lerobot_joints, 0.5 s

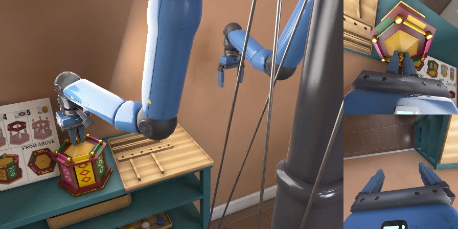R joints 6 21 88 0 -108 -6, 554 -264 1018, 0 0 -100, 0 100 0, 94. L joints 33 6 99 5 -91 -20, 466 437 974, 25 4 -97, -20 98 -1, 16. Torso joints 838. Base. Camera -410 458 1450, 82 -36 -44, -42 -91 -5
{"right_j1.pos": 5.8, "right_j2.pos": 20.7, "right_j3.pos": 87.7, "right_j4.pos": 0.0, "right_j5.pos": -108.5, "right_j6.pos": -5.8, "right_grip.pos": 100, "left_j1.pos": 32.6, "left_j2.pos": 6.1, "left_j3.pos": 98.7, "left_j4.pos": 5.5, "left_j5.pos": -91.2, "left_j6.pos": -20.2, "left_grip.pos": 17, "t1.pos": 838.4, "forward.pos": 0.0, "left.pos": 0.0, "turn_left.pos": 0.0}

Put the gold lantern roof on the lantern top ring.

{"right_j1.pos": 5.8, "right_j2.pos": 20.8, "right_j3.pos": 87.7, "right_j4.pos": 0.0, "right_j5.pos": -108.5, "right_j6.pos": -5.8, "right_grip.pos": 100, "left_j1.pos": 32.6, "left_j2.pos": 6.1, "left_j3.pos": 98.5, "left_j4.pos": 5.5, "left_j5.pos": -91.1, "left_j6.pos": -20.1, "left_grip.pos": 34, "t1.pos": 838.4, "forward.pos": 0.1, "left.pos": 0.0, "turn_left.pos": 0.0}
